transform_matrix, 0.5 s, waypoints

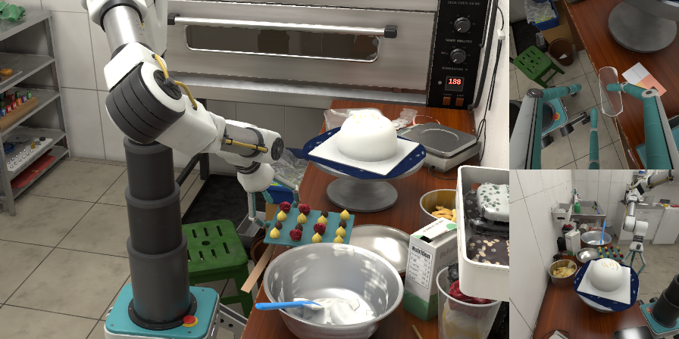R 338 -105 810, 25 48 -84, 57 -78 -27, 58, tips 0 -35 200, 31 18 199, -31 18 199. Base. Camera 475 -1476 1628, -12 88 -46, 99 13 -1
matrix: 0.783 0.568 0.255 0.338 0.408 -0.778 0.479 -0.105 0.470 -0.271 -0.840 0.810; gripper: 0.058; thumb: 0.000 -0.035 0.200; index: 0.031 0.018 0.199; middle: -0.031 0.018 0.199
base: 0.000 0.000 0.000

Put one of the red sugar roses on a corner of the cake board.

matrix: 0.783 0.567 0.254 0.342 0.408 -0.778 0.478 -0.103 0.469 -0.271 -0.840 0.819; gripper: 0.059
